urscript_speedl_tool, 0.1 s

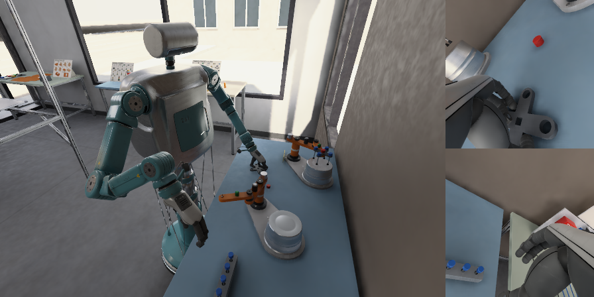R -100 538 408, 0 100 0, 70 0 -72, 59, tips 15 10 124, 21 84 125, 4 84 126. L 206 856 1109, 0 100 0, -81 0 58, 29, tips 16 -17 107, 16 -78 107, 6 -43 75. Base. Camera 852, -1 53 85, 100 3 0

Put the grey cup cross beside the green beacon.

speedl(in_tool([0.000, 0.000, 0.000, 0.00, 0.00, 0.00]), a=5) # right
rq_move(98) # right
set_thumb([0.000, 0.000, 0.000]) # right
set_index([0.000, 0.000, 0.000]) # right
set_middle([0.000, 0.000, 0.000]) # right
speedl(in_tool([0.000, 0.000, 0.000, 0.00, 0.00, 0.00]), a=5) # left
rq_move(194) # left
set_thumb([0.010, -0.030, 0.000]) # left
set_index([0.010, 0.020, 0.000]) # left
set_middle([0.000, 0.000, 0.000]) # left
set_base([0.000, 0.000, 0.00])
